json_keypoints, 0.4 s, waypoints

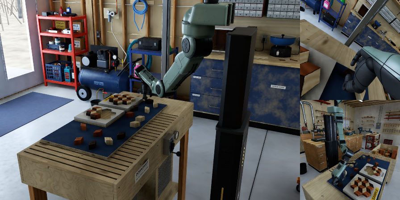R 560 -524 52, 0 0 -100, -16 -99 0, 22, tips 22 28 129, 22 85 131, 8 53 89, -13 49 80. Base. Camera -304 1361 827, 39 -85 -36, -91 -41 0
{"arm": {"points": [559.6, -524.4, 172.0, 563.0, -503.4, 52.1, 556.5, -544.4, 51.9], "thumb": [22.3, 27.9, 128.8], "index": [22.4, 84.5, 131.0], "middle": [7.8, 52.5, 89.4], "ring": [-13.3, 48.7, 79.9]}, "base": [0.0, 0.0, 0.000]}

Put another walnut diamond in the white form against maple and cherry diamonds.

{"arm": {"points": [560.2, -524.5, 167.8, 563.2, -503.5, 47.9, 556.8, -544.5, 47.7], "thumb": [22.3, 28.4, 128.7], "index": [22.3, 84.6, 130.9], "middle": [7.8, 52.7, 89.1], "ring": [-13.2, 48.7, 80.0]}, "base": [0.1, 0.0, 0.001]}
